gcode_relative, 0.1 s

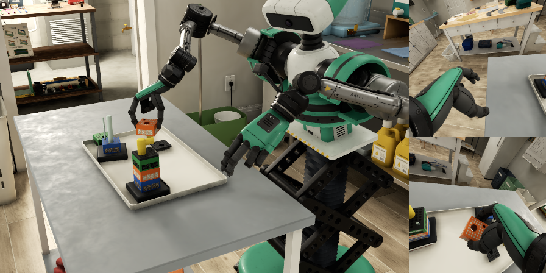R 582 -98 146, 12 17 -98, 81 -58 0, 50, tips 15 11 124, 23 76 125, 6 76 125, -10 41 57, -22 41 51. L 510 346 209, 19 -36 -91, -89 -45 0, 71, tips 15 -3 124, 24 -90 125, 6 -90 125, -10 -41 66, -21 -39 60. Base. Camera 963 1161 685, -38 -83 -41, -91 42 -1

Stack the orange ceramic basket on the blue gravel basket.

T1 G91 G1 X10.7 Y-17.8 Z8.8 A0.2 B0.0 C3.3 S35.6
T2 G91 G1 X0.0 Y0.0 Z0.0 A0.0 B0.0 C0.0 S71.6
